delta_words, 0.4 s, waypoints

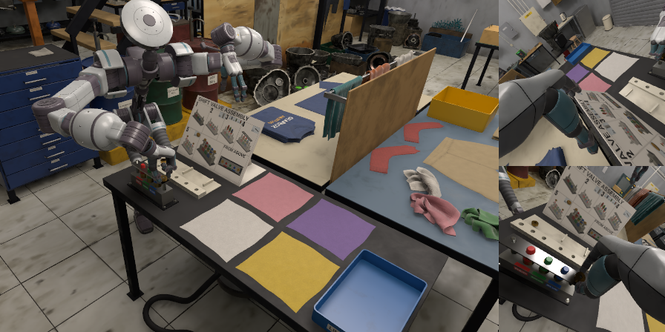R -290 808 1179, 0 100 0, 65 0 76, 12, tips 19 36 153, 23 81 156, 9 55 88. L -50 598 1546, 0 100 0, -54 0 84, 119, tips 22 14 152, 30 -130 154, 6 -130 154. Base. Camera 941, 3 53 85, 100 -5 0

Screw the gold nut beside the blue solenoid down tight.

R left 1 down 1 tipaway 0 close 3t486503500i516496500m500500500 L right 0 B500500500
